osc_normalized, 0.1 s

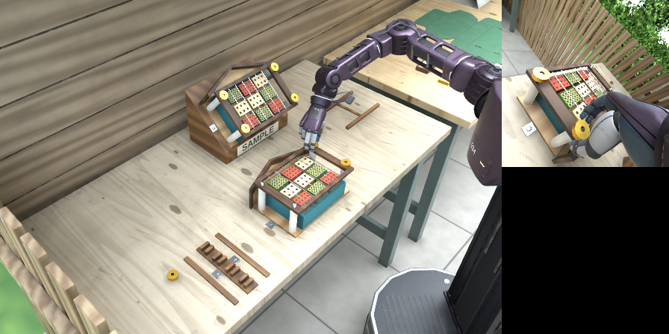R 504 -221 121, 0 0 -100, 51 86 0, 36, tips 12 15 105, 20 63 106, 5 63 105, -8 34 56, -18 33 50. Base. Camera 718 924 1076, -1 -74 -67, -100 2 0

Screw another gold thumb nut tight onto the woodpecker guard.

[0.000, 0.000, 0.000, 0.000, 0.000, 0.000, 0.71, 0.000, 0.038, -0.006, 0.006, -0.031, -0.012, 0.000, -0.025, -0.019, 0.000, 0.000, 0.000, 0.000, 0.000, 0.000, 0.000, 0.000, 0.000]
